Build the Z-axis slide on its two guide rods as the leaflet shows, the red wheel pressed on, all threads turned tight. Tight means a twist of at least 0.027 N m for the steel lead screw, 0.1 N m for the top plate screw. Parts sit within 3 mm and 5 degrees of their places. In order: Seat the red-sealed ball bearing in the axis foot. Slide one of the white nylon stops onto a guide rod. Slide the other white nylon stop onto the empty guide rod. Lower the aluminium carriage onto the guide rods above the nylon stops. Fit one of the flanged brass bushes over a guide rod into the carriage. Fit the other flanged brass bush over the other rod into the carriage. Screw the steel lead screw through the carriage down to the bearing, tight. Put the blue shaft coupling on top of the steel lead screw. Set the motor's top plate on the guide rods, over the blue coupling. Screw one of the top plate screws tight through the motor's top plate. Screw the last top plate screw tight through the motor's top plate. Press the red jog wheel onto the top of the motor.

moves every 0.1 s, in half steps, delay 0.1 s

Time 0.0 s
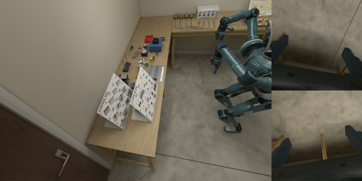C550 R680725561501600500480500402110e750676585 L638727472500600501481501402110e654685400

hold
R500496500 L500496500
R500486500e500486500 L500486500e500486500
R500472500e500470500 L500472500e500470500
R500458500e500460500 L500458500e500458500
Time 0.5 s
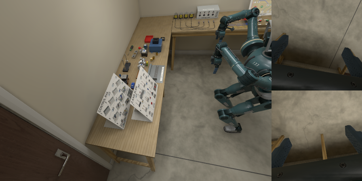C550 R680722561501600500480500402110e750673585 L638723472500600501481501402110e654681400

R500450500e499456498 L500450500e501456502
R500450500e499456498 L500450500e501456502
R500456500e500458500 L500456500e500458500
R500458500e500458500 L500458500e500458500
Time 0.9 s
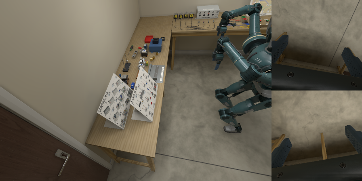C550 R680711561501600500480500402110e750664585 L638713472500600501481501402110e654672400

R500458500e500458500 L500458500e500458500
R500460500e500458500 L500460500e500458500
R500458500e500458500 L500458500e500458500
R500458500e500458500 L500458500e500458500
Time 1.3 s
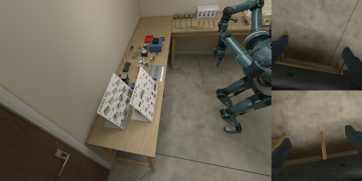C550 R680702561501600500480500402110e750655585 L638704472500600501481501402110e654663400

R500458500e500458500 L500458500e500458500
R500462500e500458500 L500462500e500460500
R500466500e501460502 L500466500e499462498
R500476500e500466504 L500476500e496466497
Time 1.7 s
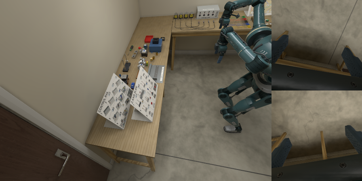C550 R680693561501600500481500402110e750646585 L638695472500600501481501402110e654654400

R500488500 L500488500
hold
hold
hold
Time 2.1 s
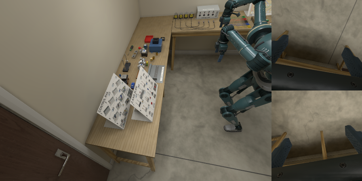C550 R680692561501600500481500402110e750643585 L638694472500600501481501402110e654652400

hold
E499501
E484512
E455534
E423558
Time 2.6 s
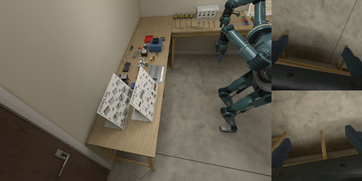C550 R680692561501600500481500402110e750643585 L638694472500600501481501402110e654652400

E402575
E399576
E418562
E450538
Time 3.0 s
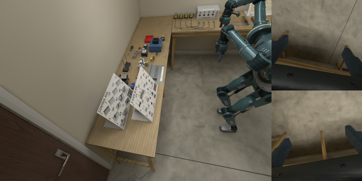C550 R680692561501600500480500402110e750643585 L638694472500600501481501402110e654652400

hold
hold
hold
hold
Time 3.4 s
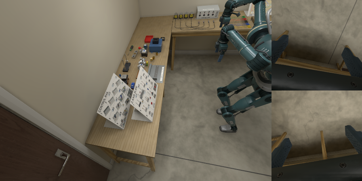C550 R680692561501600500480500402110e750643585 L638694472500600501481501402110e654652400

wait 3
R501500503500502500500
R500500507499508502500
R500500514499516504500
R502500523498524506500
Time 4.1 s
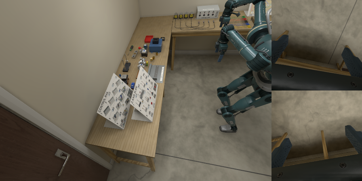C550 R680692562499600499474499403110e751644586 L638694472500600501481501402110e654652400

R503500528497530505500
R503502535496536507500
R502504540494544508500
R505508544494550508500
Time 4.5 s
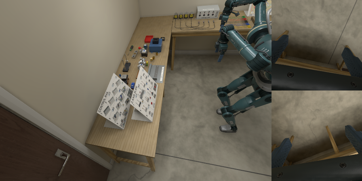C550 R680692569493600497450494414110e756649588 L638694472500600501481501402110e654652400

R505510547492554509500
R506514549489560509500
R505518551487564508500
R505524551486566507500e526544515
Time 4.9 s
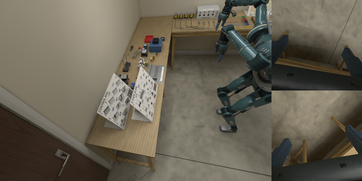C550 R681695580485599494418484445110e763656591 L638694472500600501481501402110e654652400

R501530549483568508500e521554519
R498536547479570506500e516558520
R493540543478572505500e509558518
R487546537477572502500e502558518
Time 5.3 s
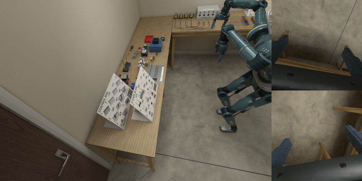C550 R680703590476596489403475496110e767668595 L638694472500600501481501402110e654652400

R481548528476572501500e495560518
R476550522475570498500e488560518
R468552515474568495500e476554518
R461552508474566495500e469554518
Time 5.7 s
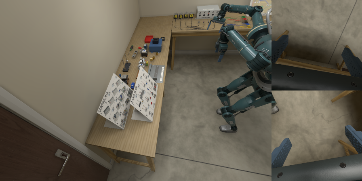C550 R675714595471594485415481549110e764681599 L638694472500600501481501402110e654652400

R454548501477566495500e463548516
R448544495480562494500e457536515
R447540489481560492500
R444534487484558492500
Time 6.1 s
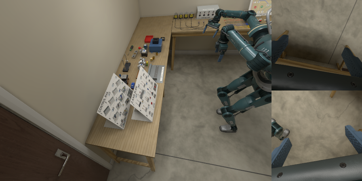C550 R664723594468594484446496584110e755690602 L638694472500600501481501402110e654652400

R442528486488558492500e442518507 Le500500500
R442520483491556492500e442506507
R439512484494558494500e440494503 Le500498500
R442510486498554496500e445488500 Le500502500
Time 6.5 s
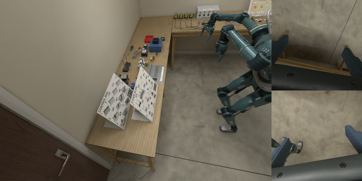C550 R652728590469595491485505599110e742692603 L638694472500600501481500402110e654651400

R449500490500550500500e452484497
R452494492503548502500e455478496 Le500498500
R456492497505546503500e458472494
R460486502507542504500e459470492
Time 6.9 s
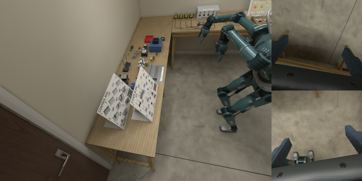C550 R641727589467594504521503598110e732687602 L638694472500600501481501402110e654651400

R463482505507540507500e465466491
R470480506506538509500e472468491
R475478510508534510500e477472492
R478476512508530510500e479470491
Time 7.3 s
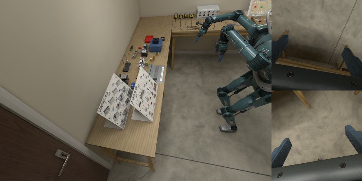C550 R634723590465592519547500588110e726681600 L638694472500600501481501402110e654651400

R481478511508528510500e482470491
R483480511506524509500e488476492
R488482511506520509500e490480493
R492484509504514508500e496484495
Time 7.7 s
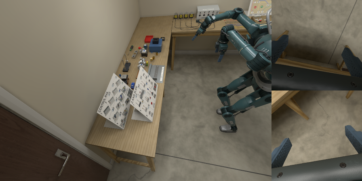C550 R631719593463588530563500578110e723675599 L638694472500600501481501402110e654651400

R494488506504510505500e498488496
R497492505e495492497
R499496502500504500500
R500500500
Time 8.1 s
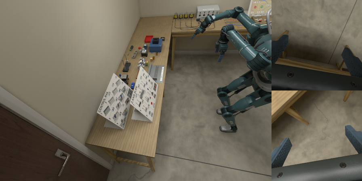C550 R630717594463587533567500574110e722673598 L638694472500600501481501402110e654651400

hold
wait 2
B502499501
B508497505
B515494510
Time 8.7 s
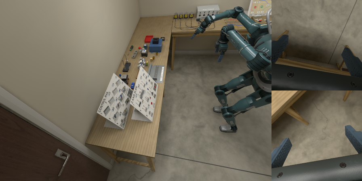C550 R629717594463587533567500574110e720673598 L638693472500600501481501402110e653651400

B522492515
B529490519
B535487523
B541485527
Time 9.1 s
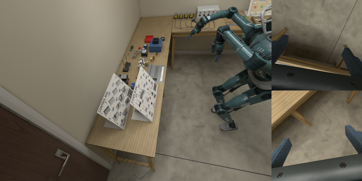C550 R614717594462587532563500577110e702673604 L628693473499600501486501401110e646651402

B547483531
B552482534
B556480537
B560479539
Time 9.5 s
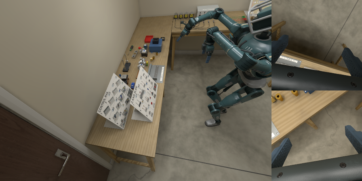C550 R583717592459587528556500583110e668673611 L608694473499600501495501400110e633651404

B563478541
B565478543
B567478544
B568477544
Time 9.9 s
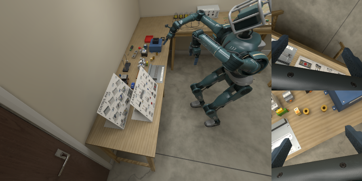C550 R542717585456587522545500589110e624673614 L583694471499600501508501400110e616651405

B568477544
B567477544
B566478543
B563478541
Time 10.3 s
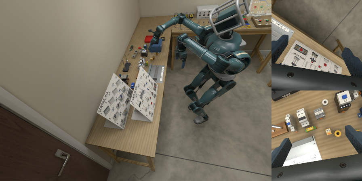C550 R501717573453587516532500595110e578673612 L557694464499600500521501402110e598651404

B560479540
B557480538
B553482534
B548483531
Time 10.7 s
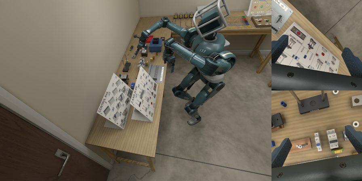C550 R466717557452587511521500598110e540673605 L534694456499600500533501406110e583651401

B542485528
B536487524
B529489519
B523491515
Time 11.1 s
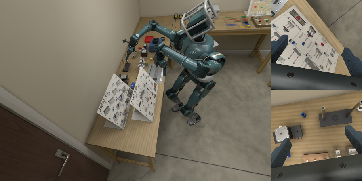C550 R444717544451587507513500599110e515673599 L520694448500600500540501408110e573651398

B516494511
B509497507
hold
hold
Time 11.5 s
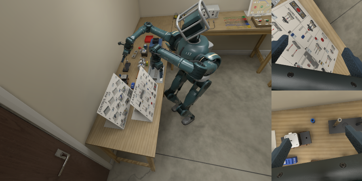C550 R436717538451587505510500599110e508673596 L515694445500600500543501410110e571651397

hold
hold
hold
hold
R510500522
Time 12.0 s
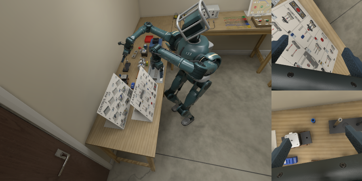C550 R437717539451587505510500599110e508673596 L515694446499600500543501410110e571651397

R519500546500502500500
R530500572500504500500
R539500588500504500500
R542500598500506500500
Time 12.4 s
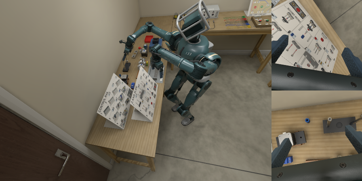C550 R441717550451587506512500599110e517679607 L515694446499600500543501410110e571651397

R543502601500506500500
R544502603500506500500
R544502603
R546502602501504497500
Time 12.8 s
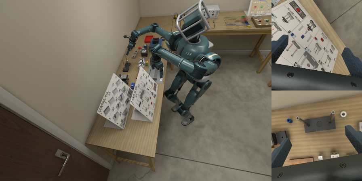C550 R451717572450586507516500599110e532692619 L515694446499600500543501410110e571651397

R546502602501506497500e567562527
R543500601500506500500e561566516
R543500601500506500500e559560510
R543502601500506500500e558552507
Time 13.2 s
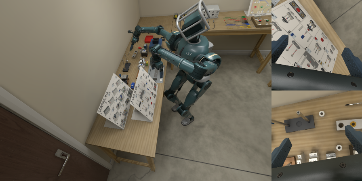C550 R460717594451586509519501598110e546705623 L515693446499600500543501410110e571651397

R546504602501506497500e553542504
R543500601501506497500e545536501
R543500601500506500500e542532498
R543500601500506500500
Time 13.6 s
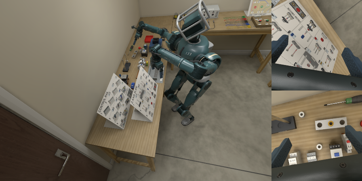C550 R469717616452587511523500597110e557714624 L515694446499600500543501410110e571651397

R546502602e546508503
R546500602502504499500
R545500601500506500500
R541500596500506500500
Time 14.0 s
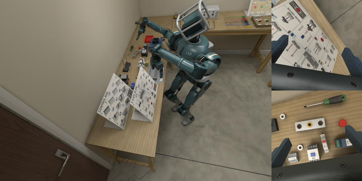C550 R479717639452587513526500597110e565715624 L515694446499600500543501410110e571651397

R539502588502506499500e513502500
R529500568
R520500548
R511500526501502502500
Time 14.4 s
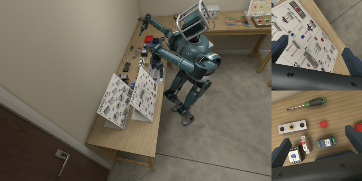C550 R486717656452587514529500596110e567715624 L515694446499600500543501410110e571651397

hold
hold
hold
R480498486
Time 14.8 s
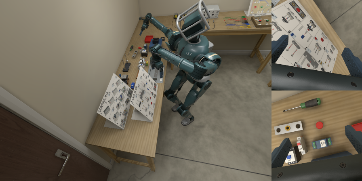C550 R487717658452586515530500595110e568715624 L515694446499600500543501410110e571651397

R461496469
R442494453e465488502
R429492441499502498500e454482502
R426492431498506494500e450470503
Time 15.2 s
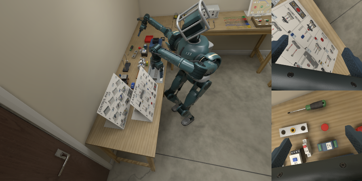C550 R478716650452587515530500595110e561712625 L515694446499600500543501410110e571651397

R430494424495510493500e448464502
R437494414492514490500e440460499
R444494410491518486500
R447496408488522483500
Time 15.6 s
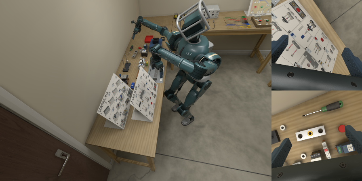C550 R463715633459590515538502592110e548703624 L515694446499600500543501410110e571651397

R449498408488524483500
R451498407488524483500
R451496405488522483500
R448494404488522483500
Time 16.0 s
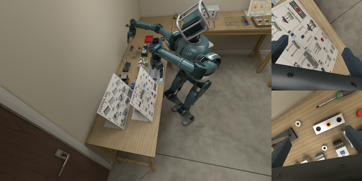C550 R453714613474596513554504584110e532691619 L515694446499600500543501410110e571651397

R449496406488522483500
R452496405488524483500e423448441
R456494403488524483500e429452434
R462490403486522486500e440460435
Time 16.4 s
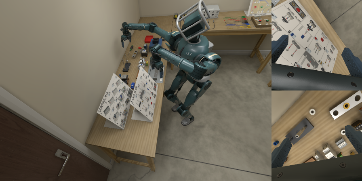C550 R442714592489599507569502573110e515680606 L515693446499600500543500410110e571651397

R473492401484522487500e445476437
R482490398483524487500e455482442
R492490396483524487500
R502486395483524487500
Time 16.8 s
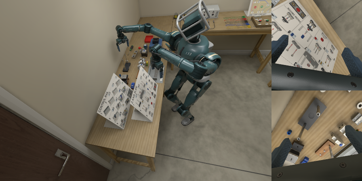C550 R437712570501600496581502559110e505675593 L515694446499600500543500410110e571651397

R510484392481524488500
R516484392479524490500
R520484393479524490500
R522484396479524490500
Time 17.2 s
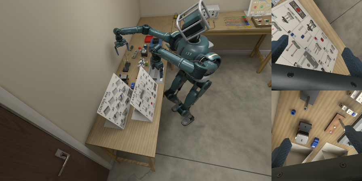C550 R440708546507598482590501543110e501674587 L515694446499600500543501410110e571651397

R520484403482522492500
R516488426486516492500
R511490447490512495500e496490489
R505496473e501494497
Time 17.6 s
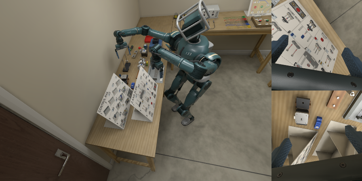C550 R444705528510595469595500530110e500673583 L515694446499600500543501410110e571651397

R502498493497502499500
hold
hold
E501500
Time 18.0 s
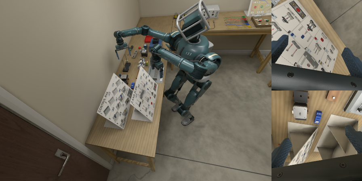C550 R444705526510594467596500528110e500673583 L515694446499600500543501410110e571651397

E514500
E537500
E567499
E598499
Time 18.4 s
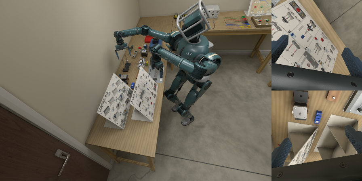C550 R444705526510594467596500528110e500673583 L515694446499600500543501410110e571651397

E625498
E645498
E657498
E661498
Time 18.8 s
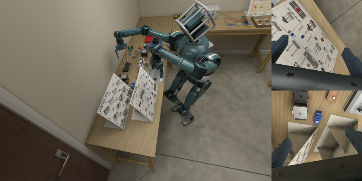C550 R444705526510594467596500528110e500673583 L515694446499600500543501410110e571651397

E656498
E643498
E622499
E594499
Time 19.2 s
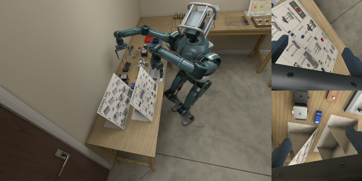C550 R444705526510594467596500528110e500673583 L515694446499600500543501410110e571651397

E561499
hold
hold
hold
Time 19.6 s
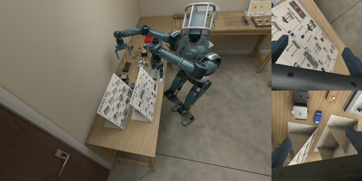C550 R444705526510594467596500528110e500673583 L515694446499600500543501410110e571651397

hold
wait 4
L496502500501502502500
L489504498500504506500
L481506494502508510500
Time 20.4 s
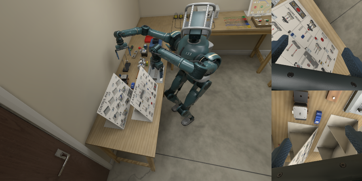C550 R444705526510594467596500528110e500673583 L514694445498600500542501409110e571652396

L474508493503512514500
L467510491503514518500
L460510490502518523500
L455508487500520528500
